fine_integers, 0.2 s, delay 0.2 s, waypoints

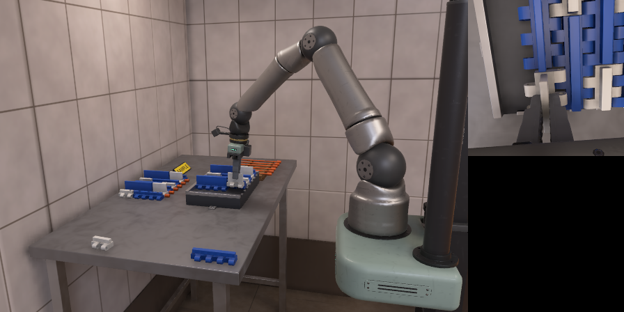R 491 -293 98, 10 0 -100, -1 -100 0, 7. Base. Camera 149 1017 507, 25 -94 -24, -97 -25 -2
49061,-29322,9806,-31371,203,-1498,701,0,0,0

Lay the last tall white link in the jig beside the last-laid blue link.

49045,-29218,8394,-31374,194,-1520,31,11,18,-3
